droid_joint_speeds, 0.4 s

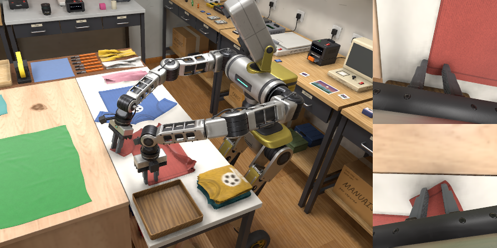R joints 89 7 -102 41 -88 65 -157, 658 -81 876, 30 7 -95, 23 -97 0, 26. L joints 97 13 -119 49 -66 75 -60, 591 144 874, 0 0 -100, -100 2 0, 30. Torso joints 368. Base. Camera 905 961 1767, -39 -71 -58, -89 45 5

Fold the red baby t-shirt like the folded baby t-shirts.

[0.01, 0.03, -0.01, 0.06, -0.01, -0.01, 0.04, 0.83, 0.02, 0.03, -0.01, 0.09, -0.01, -0.02, 0.05, 0.82, 0.000, 0.000, 0.000, 0.000]
